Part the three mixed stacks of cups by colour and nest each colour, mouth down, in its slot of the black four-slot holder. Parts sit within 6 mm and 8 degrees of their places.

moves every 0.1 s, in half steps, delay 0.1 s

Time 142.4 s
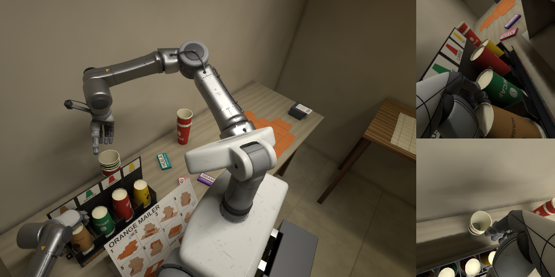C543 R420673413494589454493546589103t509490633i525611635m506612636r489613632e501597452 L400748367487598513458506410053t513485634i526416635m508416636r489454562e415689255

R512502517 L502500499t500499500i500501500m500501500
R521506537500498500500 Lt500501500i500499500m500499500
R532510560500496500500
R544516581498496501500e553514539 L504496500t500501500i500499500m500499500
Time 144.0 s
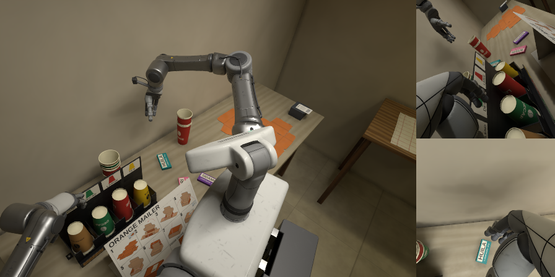C543 R457688485497589454481545587103t509490633i525611635m506612636r489613632e550612474 L405708364489598515461509409077t511496634i525403635m507403635r489456571e408668248

R559520596517500503500 L495370513517476475500
R559520596521502502500e533506500 L489370518519470469500
R562520593523504503500e530502499 L486372522521466469500
R561518591523504503500 L486372522523466468500
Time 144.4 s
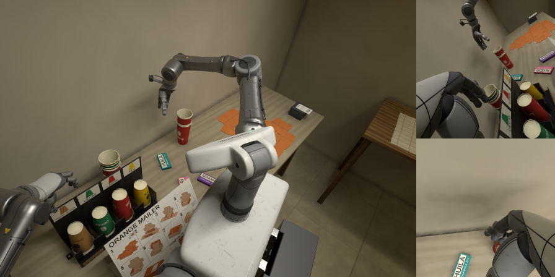C543 R469693506495593465481534592103t509490633i525611635m506612636r489613632e559613474 L404680368503597525482525405077t511496634i525403635m507403635r489456571e406660247

R561520591525502502500 L488372521523466468500
R562520593526504504500 L488372521523466468500
R561522591526504504500 L488372521523466470500e491468513
R558528584525504502500 L489380520522468470500
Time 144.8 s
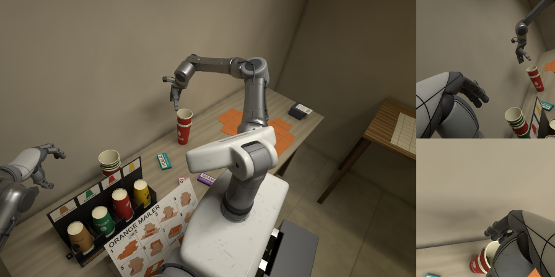C543 R482698527493598481483517597103t509490633i525611635m506612636r489613632e566616473 L402654374517589542513540409077t511496634i525403635m507403635r489456571e405653249

R548538571523502503500 L490392518519472474500
R537548551519502502500 L492414512515478480500
R522554534514500502500 L494440507511484486500
R510550513 L497468503507490492500
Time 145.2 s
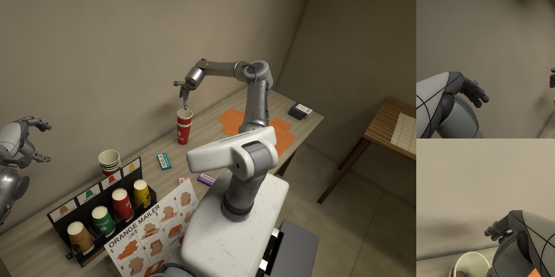C543 R491705541492600494484504599103t509490633i525611635m506612636r489613632e567619474 L400634378522581554534546418077t511496634i525403635m507403635r489456571e403649252

R503536501505500502500 L499488498
R500520496
hold
hold
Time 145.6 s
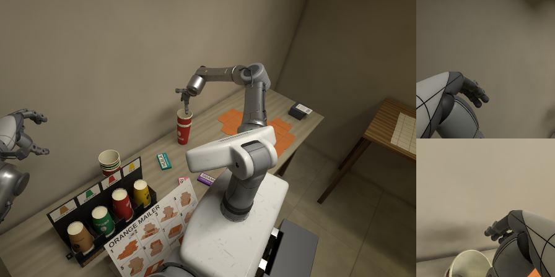C543 R492714543491600498484500599103t509490633i525611635m506612636r489613632e565622475 L400630379523578558540547421077t511496634i525403635m507403635r489456571e403648253

hold
R501498497
R501498497
hold
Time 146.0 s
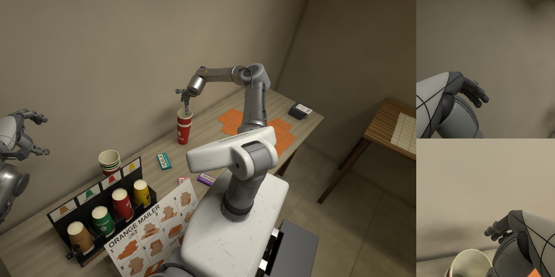C543 R493714543491600498484500599103t509490633i525611635m506612636r489613632e565622475 L400630379523578558539547421077t511496634i525403635m507403635r489456571e403648253

L499500494
hold
hold
hold
R500508496e484504503
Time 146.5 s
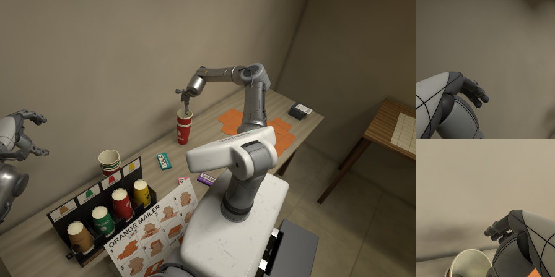C543 R493714543491600498484500599103t509490633i525611635m506612636r489613632e565622475 L400630379523578558539547421077t511496634i525403635m507403635r489456571e403649253

R500522496e477506504
R498534496
R498540495502500499500
R502540495
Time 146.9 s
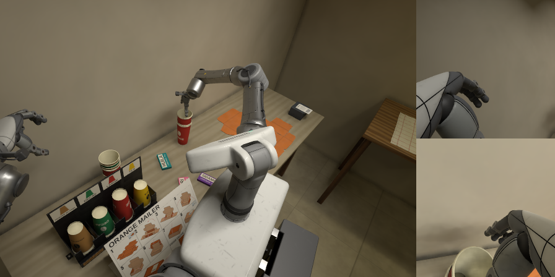C543 R492720543491600498484500599103t509490633i525611635m506612636r489613632e562624476 L400630379523578558539547421077t511496634i525403635m507403635r489456571e403649253

R500536496
R503526497
R503518497
hold
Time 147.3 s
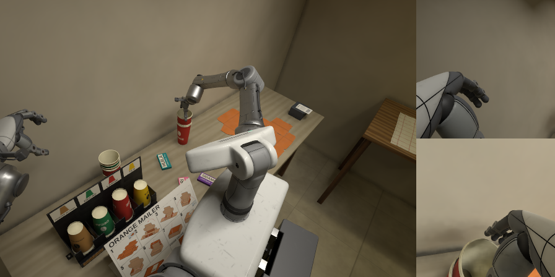C543 R492727543492600499484500599103t509490633i525611635m506612636r489613632e559626476 L400630379523578558539547421077t511496634i525403635m507403635r489456571e403649253

R500500496
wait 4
R500496496
hold
hold
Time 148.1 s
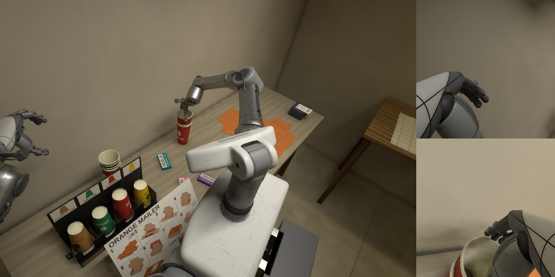C543 R492728543492600499484500599103t509490633i525611635m506612636r489613632e559627476 L400630379523578558539547421077t511496634i525403635m507403635r489456571e403649253

hold
R503498497t501506501i500498500m500497500r500497500
R503500497t501510501i500494500m500493500r500494500
Rt502511501i500492500m500491500r500491500
Rt501504500i500493499m500490500r500490500
Rt500498500i500503500m500496500r500496500
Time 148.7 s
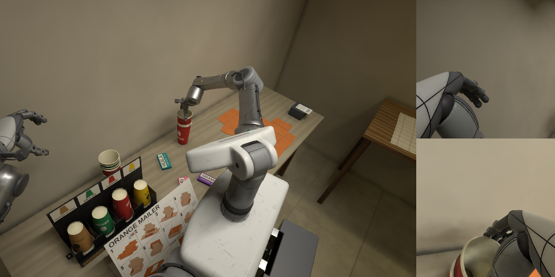C543 R492728543492600499484500599088t510499634i525604636m506604636r489604632e559627476 L400630379523578558539547421077t511496634i525403635m507403635r489456571e403649253

Rt500501500i500501500m500501500r500497500
Rt501509501i500497500m500501500r500497500
Rt500510501i500494500m500499500
Rt500507501m500497500
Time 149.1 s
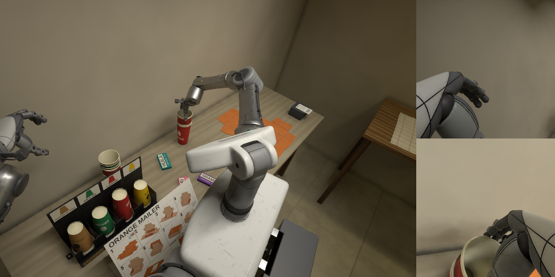C543 R492728543492600499484500599087t510500634i525603636m506603636r489600632e559627476 L400630379523578558539547421077t511496634i525403635m507403635r489456571e403649253

Rt500506501r500499500
Rt500506501
Rt500506500
Rt499506500
R502494495t499505500
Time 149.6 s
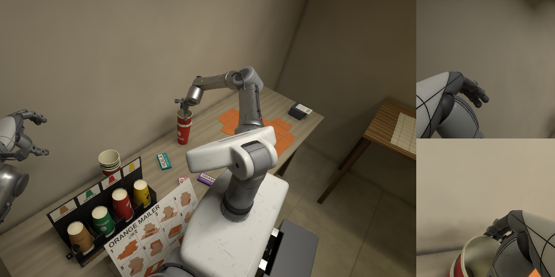C543 R492728543492600499484500599084t511502634i525602635m506602636r489599632e559627476 L400630379523578558539547421077t511496634i525403635m507403635r489456571e403649253

R502484495t499506501i499496501m500497500
R500472496t499506501
R501454497t499506500
R501440497t499506500i500496500
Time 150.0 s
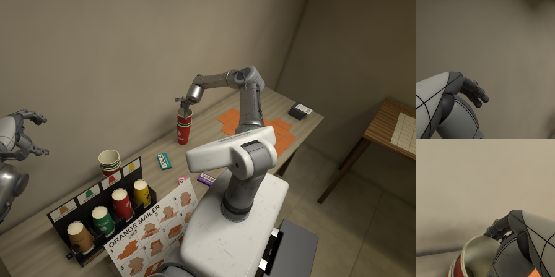C543 R492725543492600499484500599084t510501634i525602636m506602636r489599632e560626476 L400630379523578558539547421077t511496634i525403635m507403635r489456571e403649253

R501442497t499506500
R500456496t499506500
R501474497t499506500
Rt499506501
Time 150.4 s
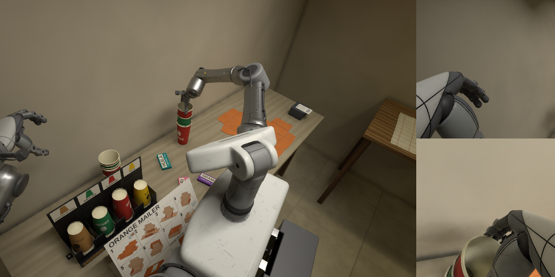C543 R493715543492600499484500599083t511502634i525601636m506601636r489599632e564621475 L400630379523578558539547421077t511496634i525403635m507403635r489456571e403649253

Rt499506501
R500498496t499507500
Rt499507500m500497500
R502498495t498506500
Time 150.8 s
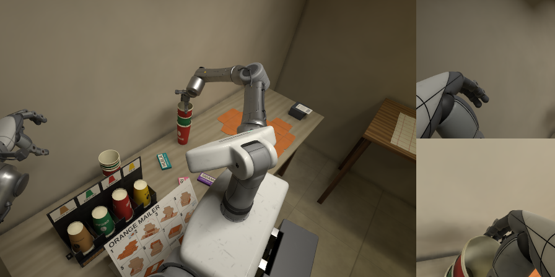C543 R492715543492600499484500599082t511502634i525601635m506601636r489599632e564621475 L400630379523578558539547421077t511496634i525403635m507403635r489456571e403649253

R502508495t498506500i500496501
R501522497t498506500
R501538497t498506500
R501548497t498506500i499496500
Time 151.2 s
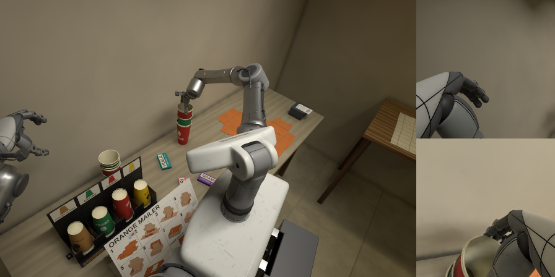C543 R492719543492600499484500599082t511502634i525601636m506601636r489599632e563623476 L400630379523578558539547421077t511496634i525403635m507403635r489456571e403649253

R501542497t498506500
R500532496t498506500
R503518497t498507501
R503512497t498507501
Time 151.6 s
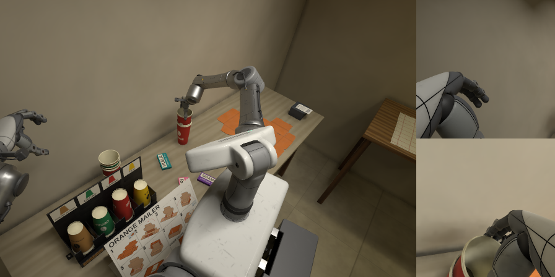C543 R492727543492600499484500599082t511502634i525601636m506601636r489599632e560627476 L400630379523578558539547421077t511496634i525403635m507403635r489456571e403649253

R500504496t498507501
R500502496t498507500
R501498497t497507500
R501494497t497506500
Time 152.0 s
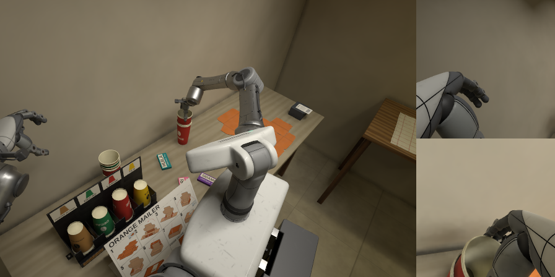C543 R492729543492600499484500599082t511502634i525601636m506601636r489599632e559628477 L400630379523578558539547421077t511496634i525403635m507403635r489456571e403649253

R500492496t497506500
R500490496t497506500
R503488497t497506500
R503486497t497506500
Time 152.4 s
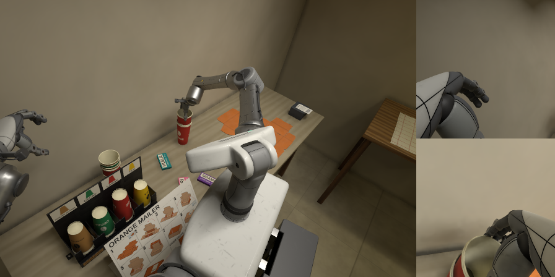C543 R492727543492600499484500599082t511502634i525601636m506601636r489599632e560627476 L400630379523578558539547421077t511496634i525403635m507403635r489456571e403649253

R500478496t497506500
R500466496t497506500m501498500
R503454497t497506500e505482498
R503448497t496506500e507480497
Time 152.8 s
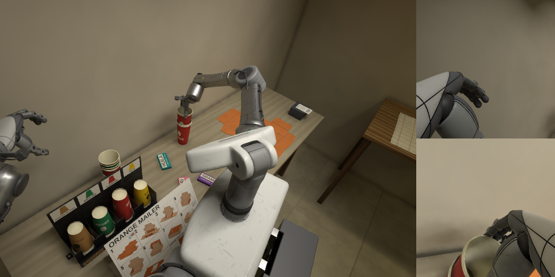C543 R492723543492600499484500599082t511502634i525601636m507601636r489599632e561625476 L400630379523578558539547421077t511496634i525403635m507403635r489456571e403649253

R500454496t496506500m500498500e505486498
R501466497t496506500e502494499
R501482497t496506500i500497501e497496499
Rt496506500
